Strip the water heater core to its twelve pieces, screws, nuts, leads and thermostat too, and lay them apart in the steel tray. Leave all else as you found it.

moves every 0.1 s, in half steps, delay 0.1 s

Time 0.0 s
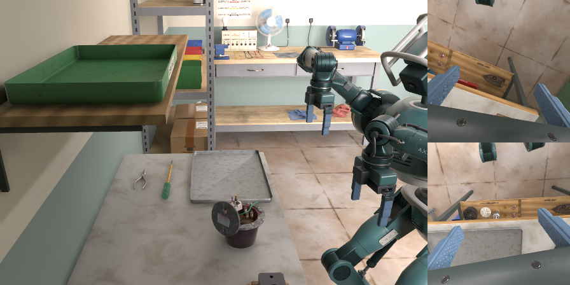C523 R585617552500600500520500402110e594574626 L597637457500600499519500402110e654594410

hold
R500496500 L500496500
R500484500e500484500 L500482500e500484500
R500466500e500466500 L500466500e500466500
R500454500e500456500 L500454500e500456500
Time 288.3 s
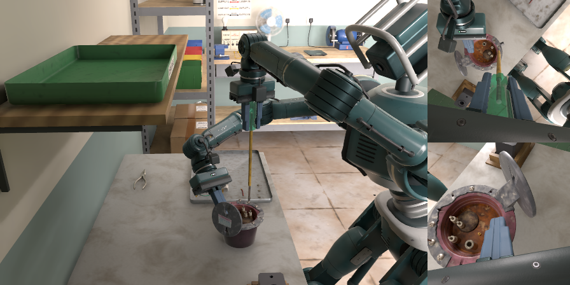C523 R509654477540569440423490437000e539606563 L525594493499600500594501534023e556553427

L498500500502604500500
L496502499500604500500e490516500
L496502499500602500500
L498502500500596500500e495510503
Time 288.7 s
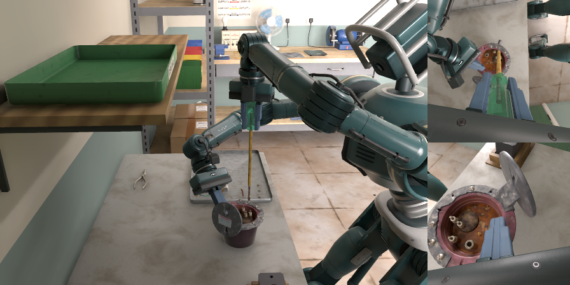C523 R509654477540570440423490437000e539605563 L525594493500600500591500458023e553557426

L498504500500558500500
L498500500500520500500
L498500500
hold
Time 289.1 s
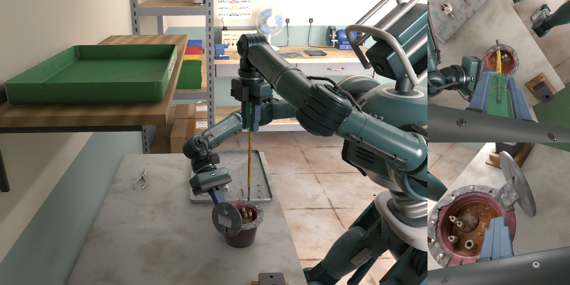C523 R509654477540569440423490437000e539606563 L524595493500600500562500422023e553559427

hold
L500502502
L499502502
L498504500
L498506500
L498508500
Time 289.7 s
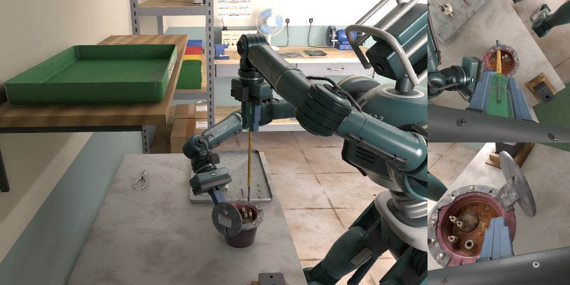C523 R509654477540569440423490437000e539606563 L524595494500600500562500422023e552559427

L498512500
L498512499500488500500
L498512499500476500500
L498514500500470498500
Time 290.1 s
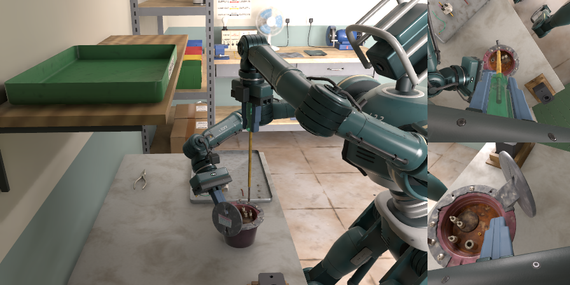C523 R509654477540570440423490437000e539606563 L525595494500600500565500424023e553559427

L498514500500472498500
L498512500500482498500
hold
hold
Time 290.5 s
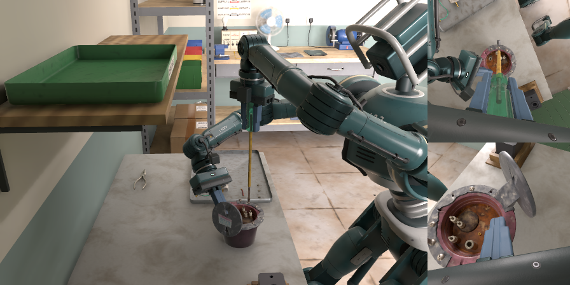C523 R509654477540570440423490437000e539606563 L525595494500600500578500437023e553558426

L498514499500454498500e505490497
L498516499500408498500e511480495
L500516500500390498500
L500516500498388499500
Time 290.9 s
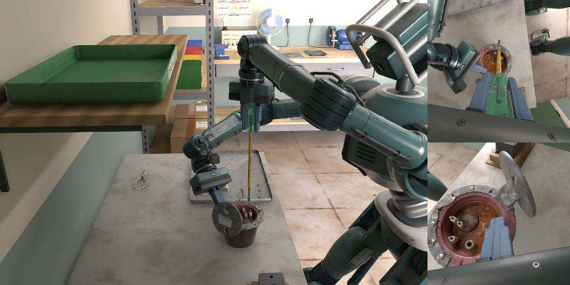C523 R509654477540570440423490437000e539605563 L525595493500600500594500466023e554555426

L500518500498388499500
L498518500500388498500
L498518500500390498500
L499518502498390499500e516476506
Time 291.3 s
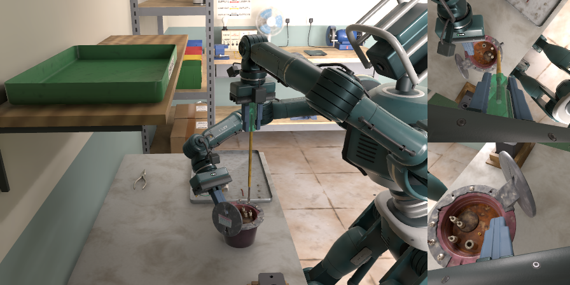C523 R509654477540570440423490437000e539605563 L525595493499600500588501547023e557551426

L499518502500388498500e516474508
L498518500500388498500e516478508
L498518500500388498500e517480510
L499518502499388496500e516480513
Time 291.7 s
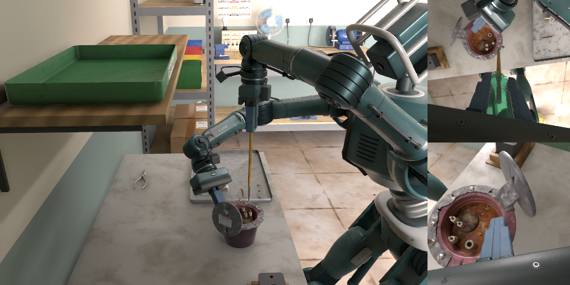C523 R509654477540570440423490437000e539605563 L525595494499600500525500597023e561545428

L497518503499388496500e516478515
L499518502500390498500e518478516
L498518500500388498500e520480516
L496518501500396498500e518482516
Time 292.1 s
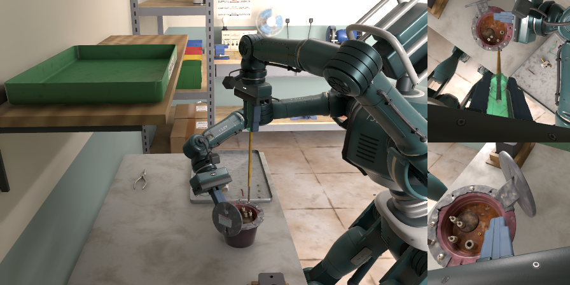C523 R509654477540570440423490437000e539606563 L525595494499600500437500578023e567538432

L496518501501436498500e509490510
L498518500501476498500
hold
hold
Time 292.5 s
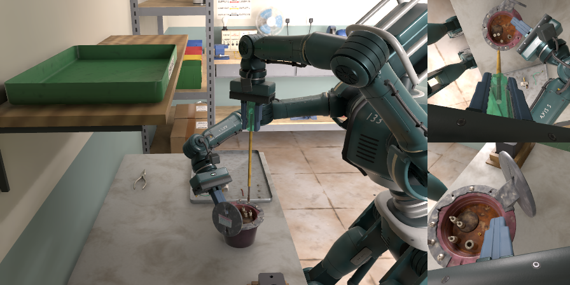C523 R509654477540570440423490437000e539606563 L525595494499600500412499548023e569536434

L498508500501542498500
L498498500501588498500
L498496499501604498500
L500496498502602500500
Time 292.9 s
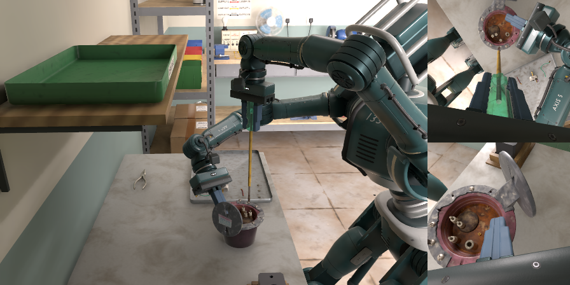C523 R509654477540569440423490437000e539606563 L525595494500600500432500573023e567539432

L500498500500602502500
L500500498500602502500e485518489
L500500498500602500500
L498500499502604500500
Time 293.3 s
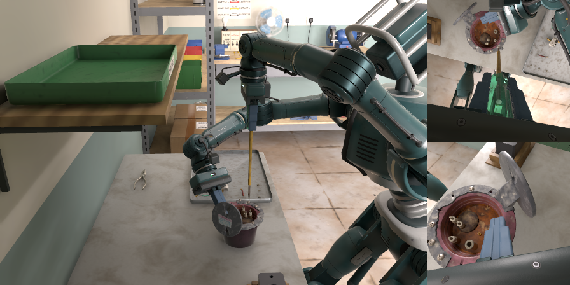C523 R509654477540570440423490437000e539606563 L525594494499600500514500599023e561545429

L498500499502604500500
L498500499500602500500
L498500499500602500500e487518497
L498502499500602500500
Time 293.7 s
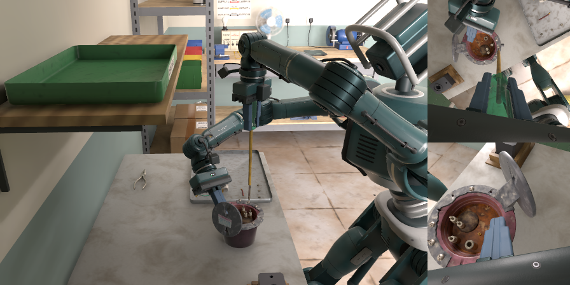C523 R509654477540570440423490437000e539605563 L525594494500600500580500560023e558550427

L498502499502602500500
L496502499502602500500
L496500501500602500500
L498500500500604500500e490516502
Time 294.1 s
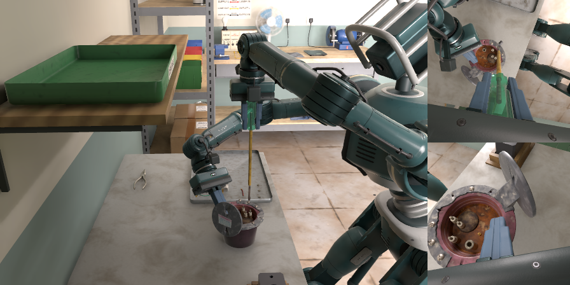C523 R509654477540570440423490437000e539605563 L525594493500600500600500496023e555554426

L498502500500604500500
L496502501502594500500
L498502500500560500500
hold
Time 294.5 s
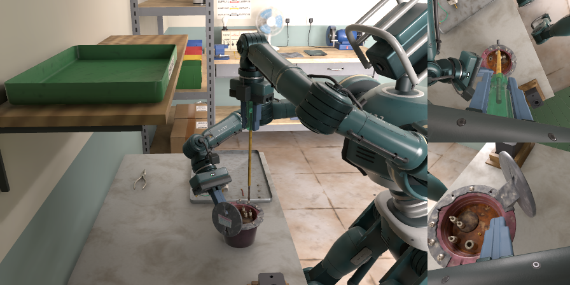C523 R509654477540570440423490437000e539605563 L524594494500600500569500428023e553559427

hold
L498500500
hold
L498502500
L497502503
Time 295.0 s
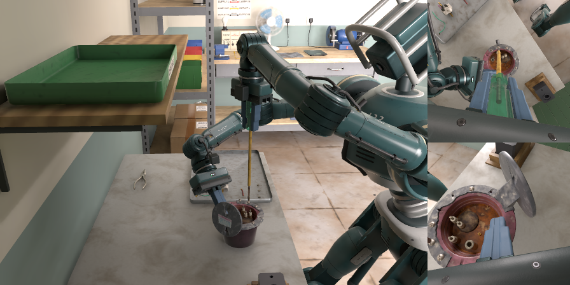C523 R509654477540569440423490437000e539605563 L524594494500600499562500422023e552559427

L497504503
L498506500
L500510498
L498512499
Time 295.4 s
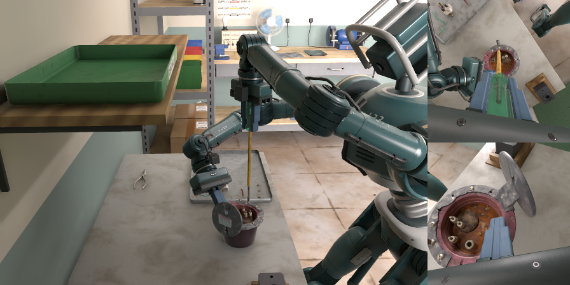C523 R509654477540570440423490437000e539605563 L524595494500600500563500422023e552559427

L498512500500488500500
L498514500500476500500
L498514500500472498500
L496514499500472498500
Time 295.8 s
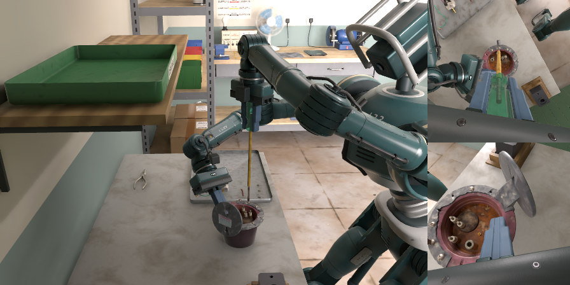C523 R509654477540570440423490437000e539605563 L524595494499600500571500430023e552559427

L498514500500482498500
hold
hold
hold
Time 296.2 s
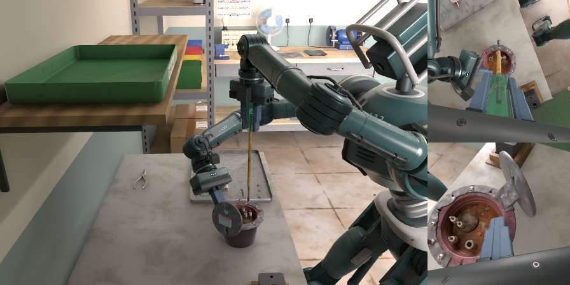C523 R509654477540570440423490437000e539605563 L524595494499600500578500437023e553558427

L498514499500452498500e505490497
L500514498500406498500
L500516500500390498500
L500516500500390498500
